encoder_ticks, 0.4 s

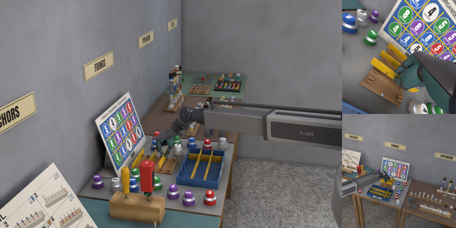R joints 11 82 246 19 -49 -32, 861 -100 861, 0 0 -100, 97 22 0, 0, tips 15 41 122, 23 54 121, 7 54 123, -8 29 68, -16 31 59. Torso joints 657. Base. Camera 157 1202 1639, 42 -83 -36, -89 -45 -1
2174,2986,246,2259,1486,1683,0,15,41,122,23,54,121,7,54,123,-8,29,68,-16,31,59,657,0,0,2048

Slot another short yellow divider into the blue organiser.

2144,3010,188,2087,1506,1978,0,17,54,116,23,48,119,6,48,120,-8,29,64,-16,31,57,657,0,0,2048
